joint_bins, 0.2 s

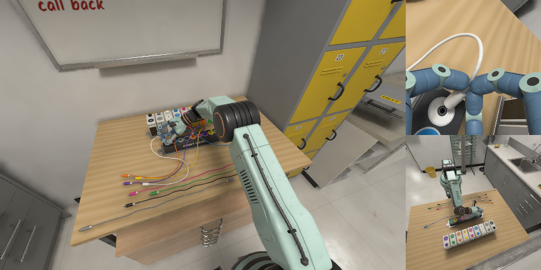R joints 0 55 63 64 74 -40, 632 215 97, -1 87 -50, 99 9 14, 2, tips 0 -13 133, 4 3 132, -8 5 131. Torso joints 291. Base. Camera 49 184 647, 68 -23 -70, -32 -95 0

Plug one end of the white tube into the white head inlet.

128 128 128 128 128 128 0 128 128 128 128 128 128 128 128 128 128 128 128 128
